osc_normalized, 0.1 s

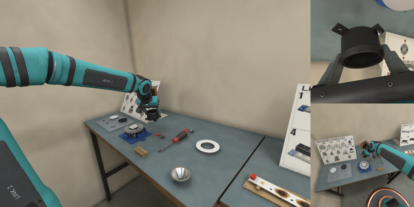R 588 215 112, 43 36 -83, -65 76 -1, 71. Camera 175 -485 399, 51 81 -28, 83 -55 -11

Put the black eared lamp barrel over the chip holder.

[-0.109, 0.022, -0.001, 0.001, 0.000, 0.106, -0.18]
